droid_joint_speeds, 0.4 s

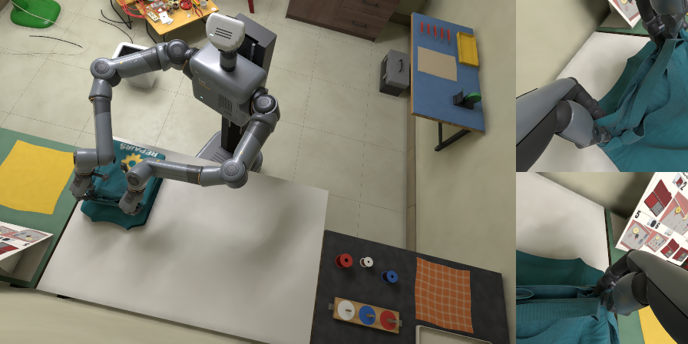R joints 72 55 -80 84 63 -59 61, 708 -212 94, -14 3 -99, 98 -13 -14, 0, tips 10 49 121, 24 56 124, 6 69 124, -13 55 119. L joints 81 30 -85 84 57 -67 80, 648 -45 93, -13 -1 -99, -99 0 13, 3, tips 14 -34 125, 24 -51 125, 6 -54 126, -13 -48 121. Torso joints 623. Base. Camera 723 446 1324, -38 -11 -92, -54 83 13

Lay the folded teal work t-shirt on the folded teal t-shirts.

[-0.03, 0.20, -0.04, 0.35, -0.08, -0.02, 0.19, 1.00, 0.000, 0.000, 0.000, 0.000, 0.000, 0.000, 0.000, 0.000, 0.000, 0.000, 0.000, 0.000, -0.04, 0.12, 0.00, 0.31, -0.10, -0.10, 0.18, 1.00, 0.000, 0.000, 0.000, 0.000, 0.000, 0.000, 0.000, 0.000, 0.000, 0.000, 0.000, 0.000, 0.001, 0.065, 0.000, 0.002]
